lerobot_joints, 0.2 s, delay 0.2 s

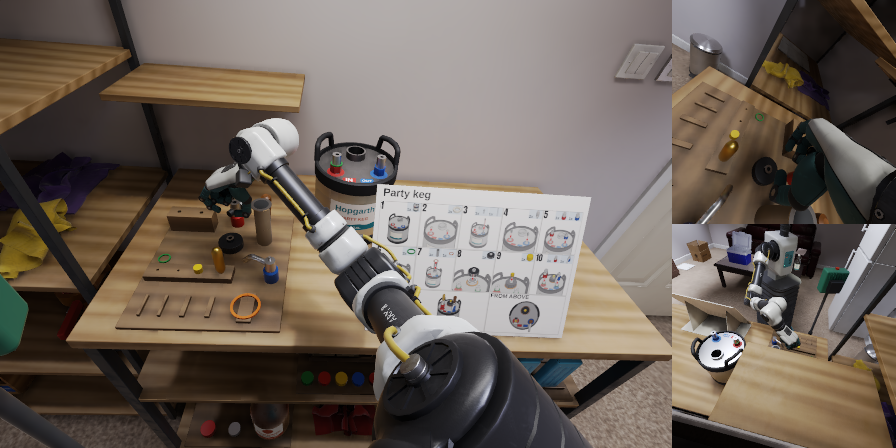R joints 38 41 89 55 -86 -20, 568 -429 130, 3 2 -100, 92 38 4, 17, tips 17 25 106, 17 70 108, 6 44 75, -10 40 66, -21 39 60. Torso joints 282. Base. Head -56 38. Camera 83 -77 609, 38 -65 -65, -83 -56 7
{"j1.pos": 38.0, "j2.pos": 41.1, "j3.pos": 88.7, "j4.pos": 55.4, "j5.pos": -85.6, "j6.pos": -19.7, "grip.pos": 18, "thumb_x.pos": 16.9, "thumb_y.pos": 24.7, "thumb_z.pos": 106.3, "index_x.pos": 17.3, "index_y.pos": 69.7, "index_z.pos": 107.6, "middle_x.pos": 6.3, "middle_y.pos": 44.0, "middle_z.pos": 74.6, "ring_x.pos": -9.6, "ring_y.pos": 39.9, "ring_z.pos": 65.8, "little_x.pos": -20.9, "little_y.pos": 39.5, "little_z.pos": 59.7, "t1.pos": 281.6, "forward.pos": 0.0, "left.pos": 0.0, "turn_left.pos": 0.0, "pan.pos": -56.1, "tilt.pos": 38.0}

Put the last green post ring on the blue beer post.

{"j1.pos": 44.1, "j2.pos": 23.9, "j3.pos": 77.1, "j4.pos": 38.0, "j5.pos": -82.2, "j6.pos": -25.1, "grip.pos": 18, "thumb_x.pos": 16.9, "thumb_y.pos": 24.8, "thumb_z.pos": 106.3, "index_x.pos": 17.4, "index_y.pos": 69.8, "index_z.pos": 107.6, "middle_x.pos": 6.3, "middle_y.pos": 43.3, "middle_z.pos": 73.7, "ring_x.pos": -9.7, "ring_y.pos": 39.9, "ring_z.pos": 65.7, "little_x.pos": -20.7, "little_y.pos": 39.5, "little_z.pos": 59.8, "t1.pos": 281.6, "forward.pos": 0.0, "left.pos": 0.0, "turn_left.pos": 0.0, "pan.pos": -56.0, "tilt.pos": 38.0}
